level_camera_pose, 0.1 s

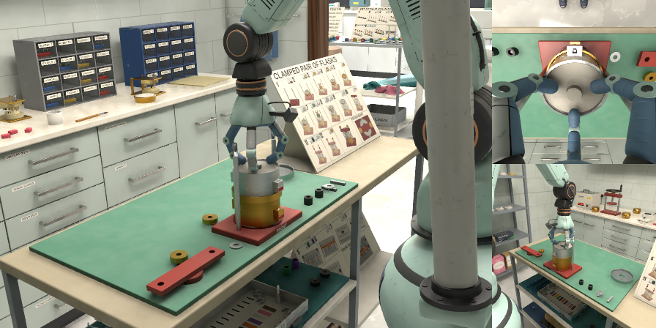R 6 358 1034, 2 100 -1, -92 2 -40, 48, tips 0 -32 133, 28 16 132, -28 17 132. Base. Camera 499, -1 32 95, 100 4 0
R502590508502600499408502460048t500500500i500500500m500500500 B500500500

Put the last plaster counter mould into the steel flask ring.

R502581508502600499408501460048t500499500i499500500
